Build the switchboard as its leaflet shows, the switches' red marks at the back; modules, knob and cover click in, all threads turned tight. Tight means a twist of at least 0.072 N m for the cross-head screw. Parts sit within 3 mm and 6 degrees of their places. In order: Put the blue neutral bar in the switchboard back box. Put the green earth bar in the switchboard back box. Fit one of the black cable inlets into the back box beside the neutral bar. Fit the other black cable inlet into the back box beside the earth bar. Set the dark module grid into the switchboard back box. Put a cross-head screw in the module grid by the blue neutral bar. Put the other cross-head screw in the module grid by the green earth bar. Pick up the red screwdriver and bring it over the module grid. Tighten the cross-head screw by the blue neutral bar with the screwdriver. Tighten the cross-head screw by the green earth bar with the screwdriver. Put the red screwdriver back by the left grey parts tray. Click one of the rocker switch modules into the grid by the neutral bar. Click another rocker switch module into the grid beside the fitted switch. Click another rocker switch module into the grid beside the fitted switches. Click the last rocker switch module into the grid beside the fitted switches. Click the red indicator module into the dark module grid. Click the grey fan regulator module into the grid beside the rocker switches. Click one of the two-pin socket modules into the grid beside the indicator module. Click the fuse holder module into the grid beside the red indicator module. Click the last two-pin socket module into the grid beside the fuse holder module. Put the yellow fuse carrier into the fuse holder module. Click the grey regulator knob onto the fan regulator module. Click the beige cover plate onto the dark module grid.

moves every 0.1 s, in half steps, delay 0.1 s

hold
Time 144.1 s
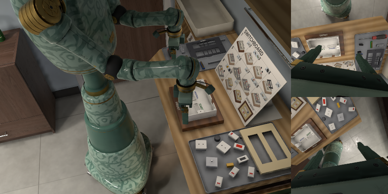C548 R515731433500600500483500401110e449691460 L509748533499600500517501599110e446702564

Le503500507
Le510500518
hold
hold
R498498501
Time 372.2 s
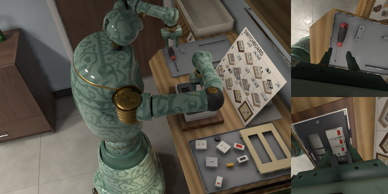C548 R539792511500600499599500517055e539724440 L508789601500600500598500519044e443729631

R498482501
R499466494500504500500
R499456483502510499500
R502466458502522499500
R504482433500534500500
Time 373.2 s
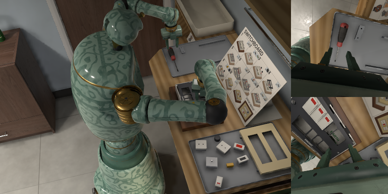C548 R540786484500600501594500467055e535715410 L508789601500600499598500519044e442729631

R503514392498556501500
R503516392500556500500
R506516393500558500500
R506518393498558501500
R504516394498556501500
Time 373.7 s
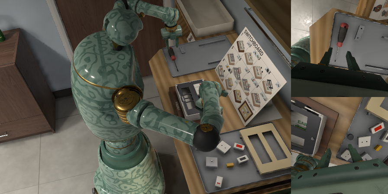C548 R542790455501600501565500424055e521717385 L508789601500600499598500519044e442729631

R504516394498554501500
R504516394500556500500
R504516394500556500500
R504516394498556501500
R504518394498556501500
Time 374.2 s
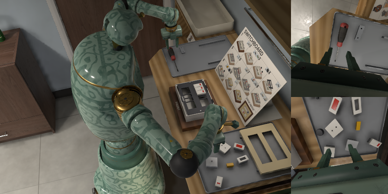C548 R543794427500600501518501402055e501721368 L508789601500600499598500519044e442729631

R504518394498556501500
R504516398500552500500
R504514409500548500500
R504510433497536499500
R501506456497522499500
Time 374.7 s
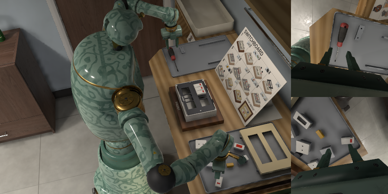C548 R544799400500600501470501404055e486723361 L508789601500600500598500519044e443729631

R500502480500510500500
R501500493500504500500
hold
hold
R498498501
